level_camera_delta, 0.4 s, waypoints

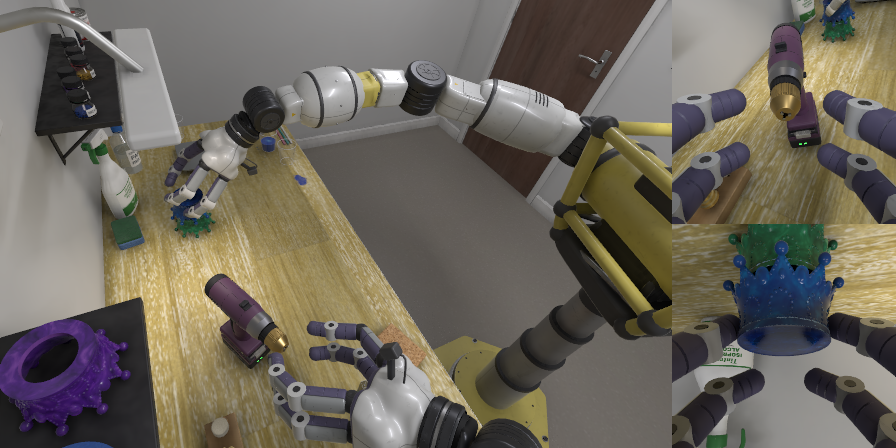R -367 686 736, -68 70 -22, 30 0 -95, 77, tips 29 -51 234, 29 52 235, -29 33 231, -29 -33 231. L -3 620 259, -77 37 51, 62 25 75, 72, tips 29 49 234, 29 -49 234, -29 -48 235, -29 48 234. Camera 814, 7 72 69, 100 -10 0

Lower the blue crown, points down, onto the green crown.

R499511500500500500486t500503499i500495499m500499500r500501500 L500500500500500500501t500500500i500500500m500500500r500501500
